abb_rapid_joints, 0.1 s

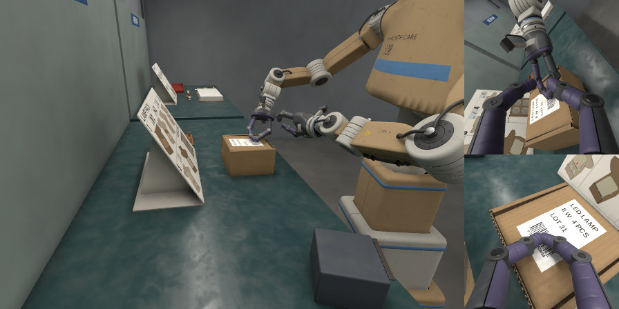R joints 40 30 -42 71 -58 2 116, 470 -120 104, 24 77 -59, 96 -29 1, 0, tips 0 -5 144, 0 4 145. L joints 33 24 -81 101 8 -12 75, 385 -76 179, 48 -86 -20, -61 -16 -78, 12, tips 0 15 146, 0 -14 146. Torso joints 587. Base. Camera 508 796 422, 5 -92 -39, -100 -6 2
T_ROB_R: MoveAbsJ [39.8,30.3,-42.4,70.8,-57.9,2.3,116.0], vmax, fine, tool0;
T_ROB_R: g_MoveTo 0.0;
T_ROB_R: Set_thumb [0.0,-5.4,144.4];
T_ROB_R: Set_index [0.0,4.0,145.5];
T_ROB_L: MoveAbsJ [33.3,24.3,-80.5,100.5,8.0,-12.5,75.1], vmax, fine, tool0;
T_ROB_L: g_MoveTo 12.2;
T_ROB_L: Set_thumb [0.0,14.6,146.1];
T_ROB_L: Set_index [0.0,-14.2,146.3];
Set_torso [587.3];
Set_base [0.0,0.0,0.0];

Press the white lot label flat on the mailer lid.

T_ROB_R: MoveAbsJ [39.9,30.1,-42.6,70.7,-58.2,1.7,116.3], vmax, fine, tool0;
T_ROB_R: Set_thumb [0.0,21.6,127.0];
T_ROB_R: Set_index [0.0,-34.9,115.1];
T_ROB_L: MoveAbsJ [33.3,24.5,-80.5,101.0,8.0,-12.8,75.1], vmax, fine, tool0;
T_ROB_L: g_MoveTo 17.7;
T_ROB_L: Set_thumb [0.0,20.5,146.1];
T_ROB_L: Set_index [0.0,-20.2,146.2];
